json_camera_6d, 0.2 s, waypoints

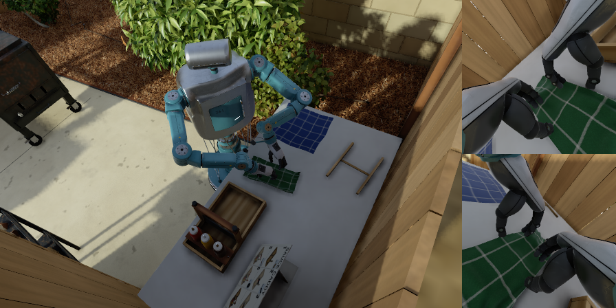R 187 119 1461, 17 46 87, 97 8 -23, 45, tips 15 17 124, 24 77 126, 6 77 126. L 244 54 1495, 6 65 76, -68 -53 51, 46, tips 15 -17 124, 21 -77 125, 4 -77 126. Base. Camera 1330, -15 -57 -81
{"right": {"position": [0.187, 0.119, 1.461], "rotation": [0.180, -0.882, 0.436, 0.969, 0.082, -0.234], "gripper": 0.045, "thumb": [0.015, 0.017, 0.124], "index": [0.024, 0.077, 0.126], "middle": [0.006, 0.077, 0.126]}, "left": {"position": [0.244, 0.054, 1.495], "rotation": [-0.734, 0.543, -0.408, -0.676, -0.530, 0.512], "gripper": 0.046, "thumb": [0.015, -0.017, 0.124], "index": [0.021, -0.077, 0.125], "middle": [0.004, -0.077, 0.126]}, "base": [0.000, 0.000, 0.000]}

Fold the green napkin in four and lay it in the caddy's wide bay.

{"right": {"position": [0.193, 0.121, 1.460], "rotation": [0.250, -0.875, 0.414, 0.951, 0.143, -0.273], "gripper": 0.047, "thumb": [0.015, 0.016, 0.124], "index": [0.024, 0.078, 0.126], "middle": [0.006, 0.078, 0.125]}, "left": {"position": [0.241, 0.047, 1.503], "rotation": [-0.680, 0.585, -0.442, -0.730, -0.488, 0.479], "gripper": 0.047, "thumb": [0.015, -0.016, 0.124], "index": [0.021, -0.079, 0.125], "middle": [0.004, -0.078, 0.126]}, "base": [0.000, 0.000, 0.000]}
